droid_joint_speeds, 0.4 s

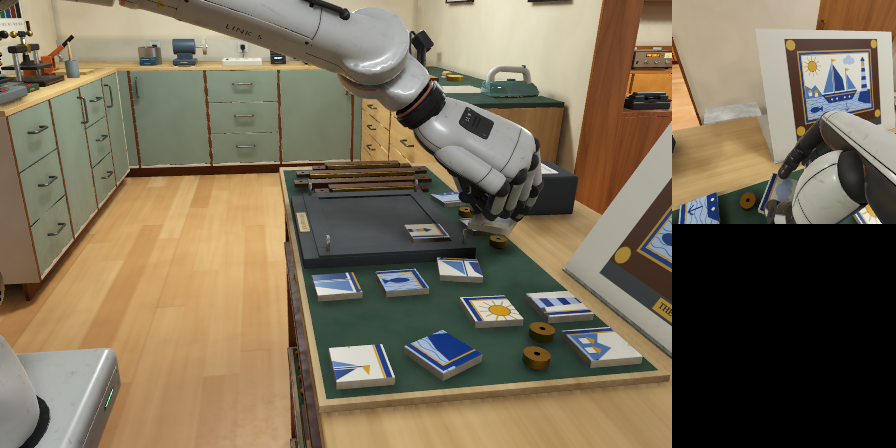R joints -11 10 99 -32 32 67, 746 137 95, 31 40 -86, 80 -60 0, 19, tips 21 39 177, 22 93 178, 10 64 89, -14 61 79, -31 59 72. Torso joints 330. Base. Camera 421 -562 346, 12 93 -36, 99 -13 1

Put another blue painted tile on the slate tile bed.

[-0.07, -0.02, 0.00, -0.24, 0.10, 0.28, 0.97, 0.000, 0.006, -0.002, 0.000, -0.005, -0.003, 0.000, 0.000, 0.000, 0.000, 0.000, 0.000, 0.000, 0.000, 0.000, 0.000, 0.000, 0.000, 0.000]
